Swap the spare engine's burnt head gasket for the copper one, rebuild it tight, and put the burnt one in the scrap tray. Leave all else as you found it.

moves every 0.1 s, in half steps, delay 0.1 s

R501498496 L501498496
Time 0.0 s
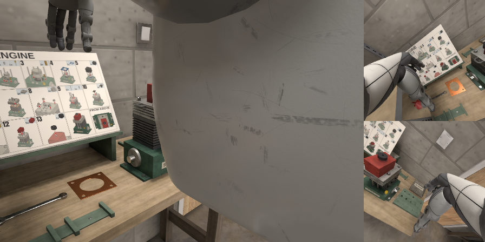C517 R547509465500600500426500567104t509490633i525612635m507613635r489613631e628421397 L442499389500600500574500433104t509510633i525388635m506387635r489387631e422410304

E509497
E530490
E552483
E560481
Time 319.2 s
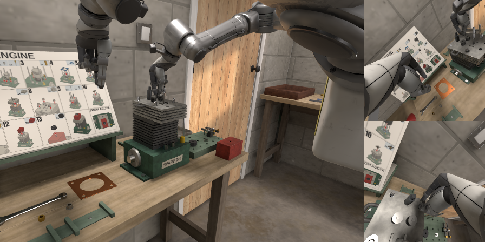C517 R482539465501600500442500581001t517539634i517563635m507547573r489544564e576465475 L451520397500600501552500414011t515469634i517430635m507453580r489457571e452447288

R504498499499414501500t500510497m500500497
R504496502498440504500t500510497m500500497r500501498
R504494502497456503500t500510497m500501497e522494506
R503494500499462501500t500510497r500501499
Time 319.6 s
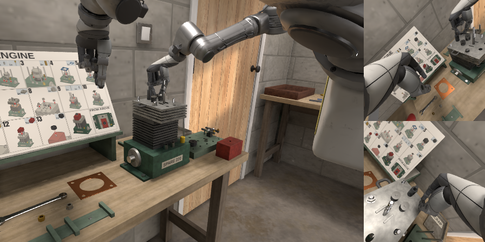C517 R482539465500600500408500539001t517538634i518563635m507548569r489545561e588465480 L451520397500600500552500414011t515469634i517430635m507453580r489457571e452447288

R503494500499462501500t501510497r500501499
R503496500500462500500t501510497
R503494500500462500500t501510497
R503494500499462501500
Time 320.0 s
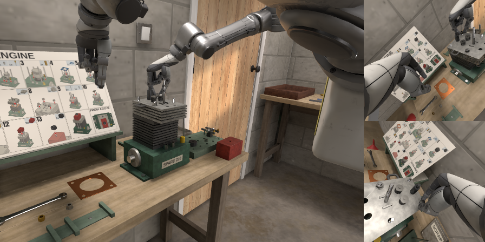C517 R482538466500600500401500511001t517538634i518563635m507549568r489546560e591463481 L451520397500600500552500414011t515469634i517430635m507453580r489457571e452447288

R503496500499462501500e490482493
R503496500500464500500
R501494499500464500500
R503496500500464500500
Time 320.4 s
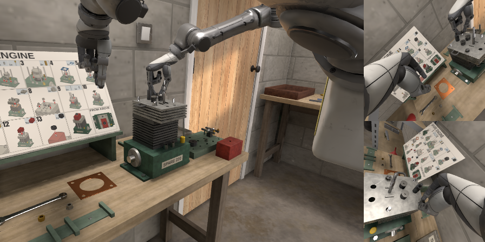C517 R482537466500600500401500484001t517539634i518563635m507549568r489546560e591459480 L451520397500600500552500414011t515469634i517430635m507453580r489457571e452447288

R504496499500472500500
R503496497
hold
hold
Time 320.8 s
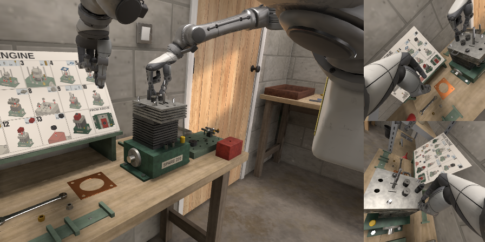C517 R482537466500600500405500469001t517539634i518563635m507549568r489546560e590461480 L451520397500600500552500414011t515469634i517430635m507453580r489457571e452447288

hold
R503492500
R503484500
R501478499
R503476497
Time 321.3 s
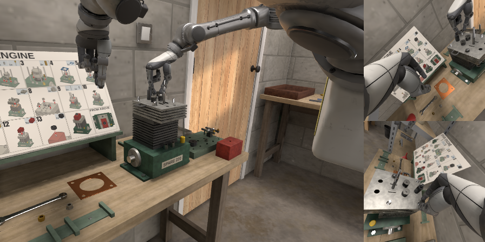C517 R482536466500600500405500469001t517539634i518563635m507549568r489546560e590461480 L451520397500600500552500414011t515469634i517430635m507453580r489457571e452447288

hold
hold
R503498500
hold
R504496502 Lt500498500i499500500
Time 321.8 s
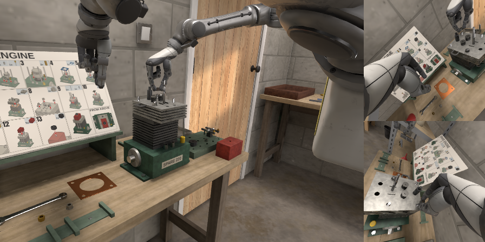C517 R482533465500600500405500469001t517539634i518563635m507549568r489546560e591460480 L451520397500600500552500414011t515469634i517430635m507453580r489457571e452447288

R515482510
R526470522e520488503 Lt500494498i500504499m500500499r500500499
R535472528500508500500 Lt500499500i500501500m500500501r500500501
R536482529500518500500 Lt500498500i500501500m500500501r500499500
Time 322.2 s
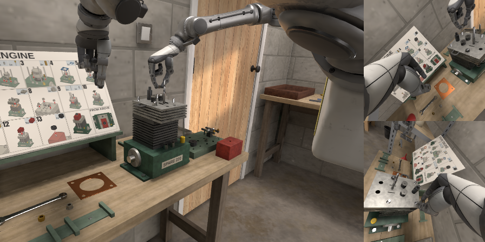C517 R484530468500600500405500469001t517539634i518563635m507549568r489546560e594458480 L451520397500600500552500414007t516466634i516431635m507453580r489457571e452447288

R544494535500530500500 Lt500495499i501505499m500500498r500500498
R551498540500536500500 Lt500502500i500499500m500499500r500501500
R557504540500538500500 Li499499501m500500501r500500501
R557510537500538500500e548490504 Li499498501r500500501
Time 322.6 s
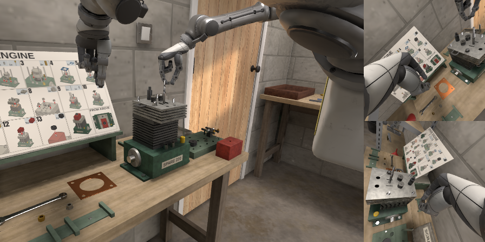C517 R493528476500600500401500488001t517539634i518563635m507549568r489546560e604453481 L451520397500600500552500414003t516463633i517434634m507453579r489457570e452447288

R556520533500538500500
R553530527500540500500
R552546520500540500500
R552558514500538500500 L504500502
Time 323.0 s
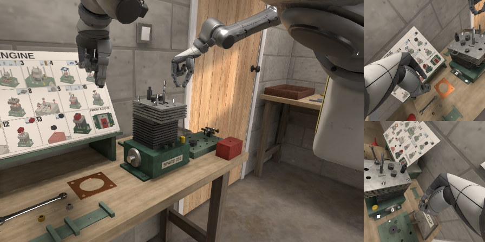C517 R504532483500600500401500516001t517539634i518563635m507549568r489546560e615454483 L451520397500600500552500414008t516467634i516432635m507453580r489457571e452447288

R553566510500538500500 L512500513500508500500
R555568509500540500500 L523502525500516500500
R551570507500538500500 L536504541500522500500
R548568507500538500500e515550507 L545504554500528500500
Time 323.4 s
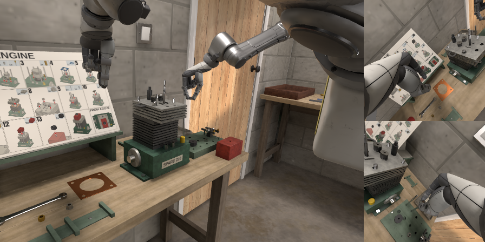C517 R515545486500600500410500544001t517539634i518563635m507549568r489546560e623465486 L454520399500600500547500412008t516467634i516432635m507453580r489457571e452447291

R541564505500536500500e506544506 L552504561500532500500
R534560504500534500500e500544506 L552506561500534500500
R527560502501522499500e493544504 L552506561500534500500
R520560501501510499500e496538504 L552506561503534500500
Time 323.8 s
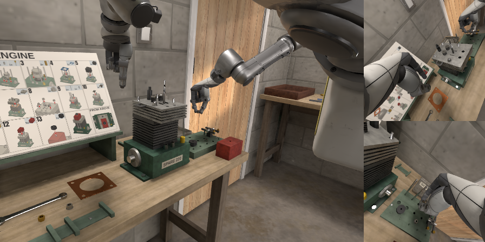C517 R524559487499600500425500566001t517539634i518563635m507549568r489546560e625475487 L464522412500600499526499403008t516467634i516432635m507453580r489457571e451446303

R514560500 L553506562503534500500
R510562499 L552506561501534499500e509496574
R506564500 L549504558501532499500e514490573
R501564499 L545504554501528501500
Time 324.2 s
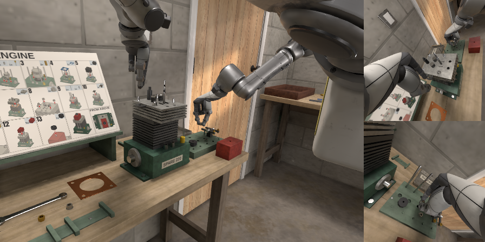C517 R527573488500600500428500569001t517539634i518563635m507549568r489546560e625483487 L475524425500600499501499400008t516467634i516432635m507453580r489457571e452446318

R500562497 L536504541501522501500
R502558496 L525502526501516499500
R502544496 L512498510
R500528497
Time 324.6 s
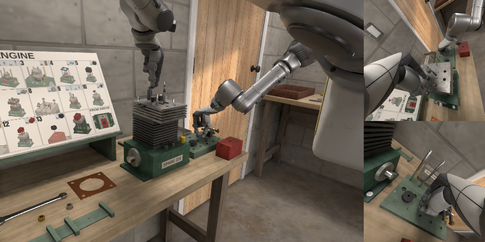C517 R527586488500600500428500569001t517539634i518563635m507549568r489546560e623493487 L482525435500600500484500401008t516467634i516432635m507453580r489457571e454445329

R500516497 L502498496
R501512499
hold
hold
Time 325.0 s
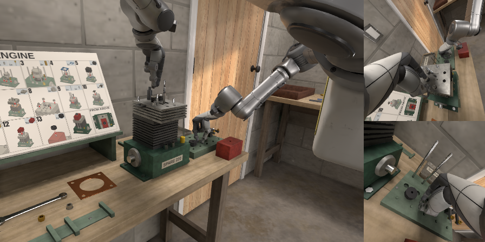C517 R527591488500600500428500569001t517539634i518563635m507549568r489546560e622497487 L483525435500600500483500401008t516467634i516432635m507453580r489457571e454445330

hold
hold
Rt502507498i501492497 L500516497
Rt500502499i500497499 L500532497
R500500497500502500500t500499500i500501500 L502544496
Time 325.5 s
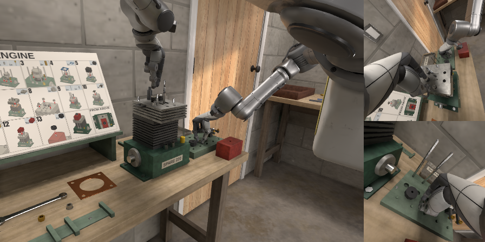C517 R528592488500600500428500569001t517538634i518563635m507549568r489546560e622497487 L483526435500600500483500401008t516467634i516432635m507453580r489457571e454446330

L502544496
Ri500502500 L502538496
R499496499500498500500t500500499i500502500 L500528497
R499486499t500498499i500504500e496488501 L500522497
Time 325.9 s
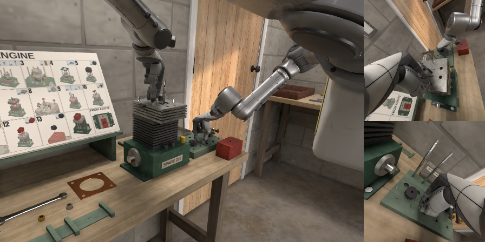C517 R528592488500600500429500570003t516536634i518564635m507549568r489546560e622498487 L483535435500600500483500401008t516467634i516432635m507453580r489457571e452452331

R499470499t499496500i499505500e497476503 L500520497
R500456497m500500502r500499503e500468503 L501512499
R503444497m500501504r500499506e506462503
R503424494m500500505r500499506e508448503 L502500496
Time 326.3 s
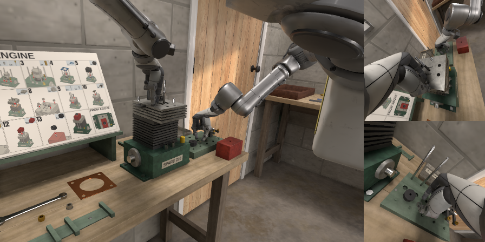C517 R527587488500600500428500569009t516533633i517569635m507549569r489546561e623493487 L482539435500600500483500401008t516467634i516432635m507453580r489457571e451456332

R504408493m500497506r500499506e513438502
R505398490m500498507r500499505e511434497
R505394487t500499500r500499504e516432496
R506396483m500501504e513434493
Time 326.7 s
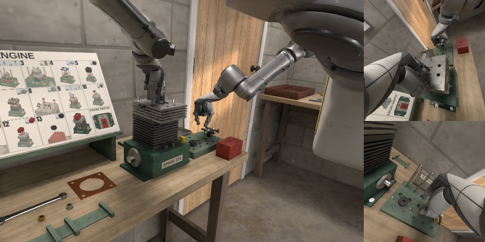C517 R528569487499600500428499569009t516532634i517570635m507546576r489544569e626481487 L483539435500600500483500401008t516467634i516432635m507453580r489457571e451456332

R506394483e517432492
R507396485e517436489
R506394486e515436486
R505394485
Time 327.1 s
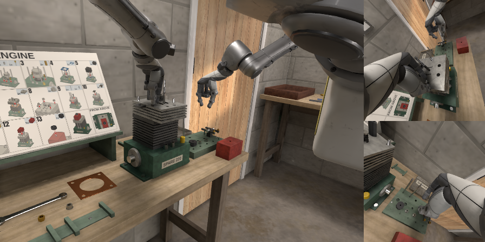C517 R529547484499600500428499569011t515532634i517570635m507547580r489544571e631467485 L483539435500600500483500401008t516467634i516432635m507453580r489457571e451456332

R505394485
R507400485
R506406486
R503426489
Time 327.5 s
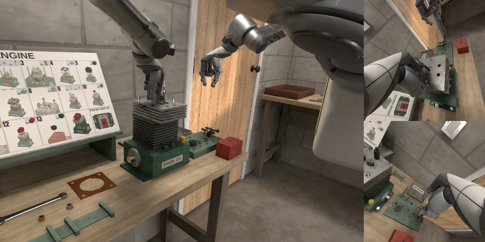C517 R531526481499600500428499569011t515531634i517570635m507547580r489544571e636456482 L483539435501600500483500401008t516467634i516432635m507453580r489457571e451456332

R503448492
R500474494
R500490497
hold
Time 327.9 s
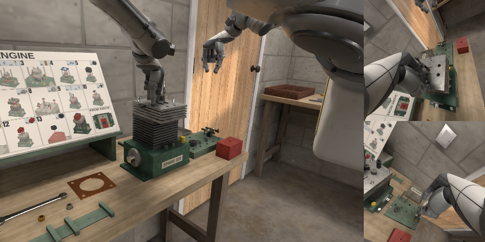C517 R531515480500600500428500569011t515531634i517570635m507547580r489544571e638451480 L483539435500600500483500401008t516467634i516432635m507453580r489457571e451456332

hold
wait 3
R499498496
Li500499501
hold
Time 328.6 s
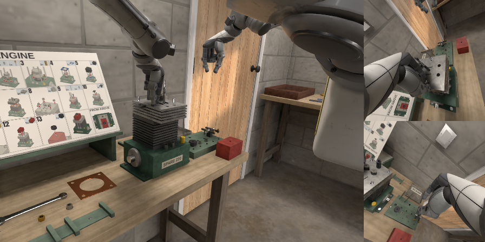C517 R531515480500600500428500569011t515531634i517570635m507547580r489544571e638450480 L483539435500600500483500401008t516467634i516432635m507453580r489457571e451456332

hold
hold
L501500499500496500500t500498501i500505500
L501500499500494500500t501496501i501507500
L500500497500500500500t501496500i501508499
